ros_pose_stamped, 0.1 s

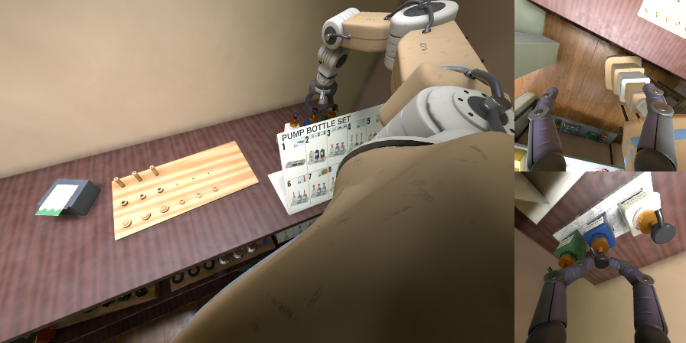R 336 -711 982, 12 -23 -97, 89 45 0, 17, tips 0 -15 145, 0 18 146. L 355 310 1280, 0 0 -100, 0 -100 0, 126, tips 0 75 146, 0 -74 147. Base. Head -48 53. Camera 65 -57 1466, 40 -44 -80, -74 -67 0
right_pose: {position: {x: 0.3359, y: -0.7105, z: 0.9822}, orientation: {x: 0.522, y: 0.843, z: -0.067, w: 0.112}}
right_gripper: {position: 0.0169}
right_thumb: {thumb_x: 0.0000, thumb_y: -0.0152, thumb_z: 0.1448}
right_index: {index_x: 0.0000, index_y: 0.0183, index_z: 0.1463}
left_pose: {position: {x: 0.3555, y: 0.3100, z: 1.2801}, orientation: {x: -1.000, y: -0.001, z: 0.001, w: 0.001}}
left_gripper: {position: 0.1261}
left_thumb: {thumb_x: 0.0000, thumb_y: 0.0745, thumb_z: 0.1460}
left_index: {index_x: 0.0000, index_y: -0.0740, index_z: 0.1466}
base: {forward: 0.0000, left: 0.0000, turn_left: 0.000}
head: {pan: -0.839, tilt: 0.930}

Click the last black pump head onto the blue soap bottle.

right_pose: {position: {x: 0.3352, y: -0.7098, z: 0.9820}, orientation: {x: 0.522, y: 0.843, z: -0.067, w: 0.112}}
right_gripper: {position: 0.0022}
right_thumb: {thumb_x: 0.0000, thumb_y: -0.0016, thumb_z: 0.1390}
right_index: {index_x: 0.0000, index_y: -0.0048, index_z: 0.1363}
left_pose: {position: {x: 0.3551, y: 0.3107, z: 1.2801}, orientation: {x: -1.000, y: -0.001, z: 0.001, w: 0.000}}
